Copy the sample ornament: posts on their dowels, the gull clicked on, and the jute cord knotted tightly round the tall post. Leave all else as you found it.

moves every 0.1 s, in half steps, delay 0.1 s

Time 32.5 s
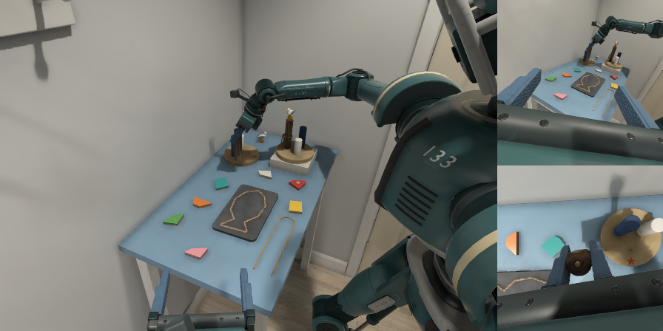C535 R490632488452587513526500597027e590582485 L485604325493507600600504507110e555630254

R561498586500516500500
R561498576500514500500
R550500556500512500500
R534500536500508500500
R516500519
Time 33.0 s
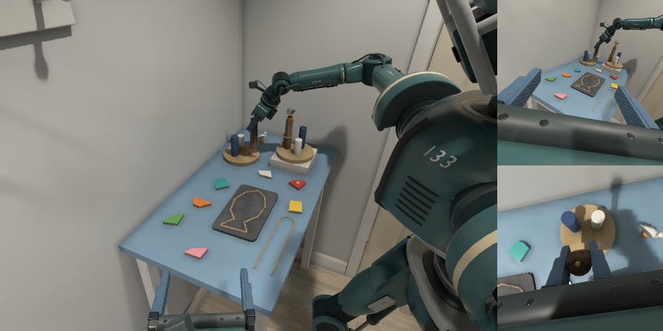C535 R504632508454587519539500592027e602570486 L485604325493507600600504506110e555630254

R505500505
hold
hold
R488502505
R475506510500500498500
R468512511
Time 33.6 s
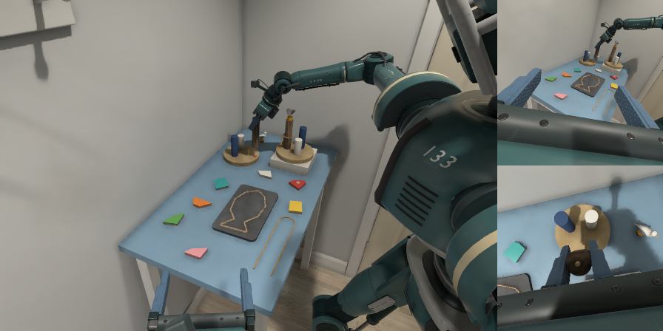C535 R505632509454587520540500592027e602569486 L485604325493507600600504506110e555630254

R468516511
R482520508
R493520502
R500512500
hold
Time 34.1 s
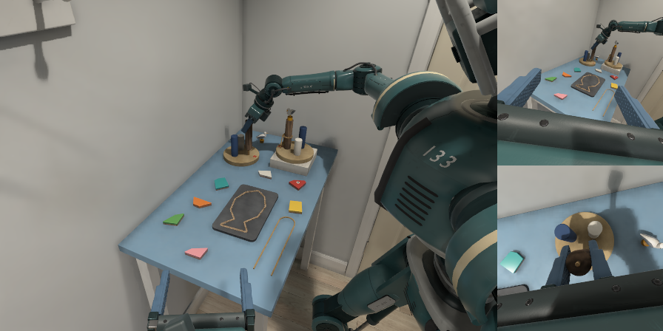C535 R498637512455587520540500592027e596577486 L485604325493507600600504507110e555630254

hold
R500500500
hold
R500504500
R500508500
R500512500
R500512500
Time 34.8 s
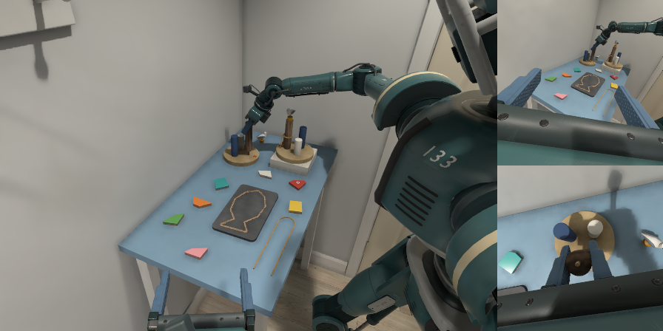C535 R498638512455587520540500592027e596578486 L485604325493507600600504507110e555630254

R500510500
R500510500
R500512500
R498512500
R498510500
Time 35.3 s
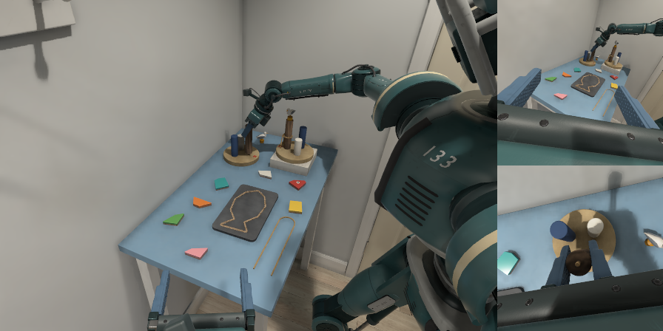C535 R498641512455587520540500592027e596579486 L485604325493507600600504507110e555630254

R500510500
R500510500
R498512500
R498510500
hold
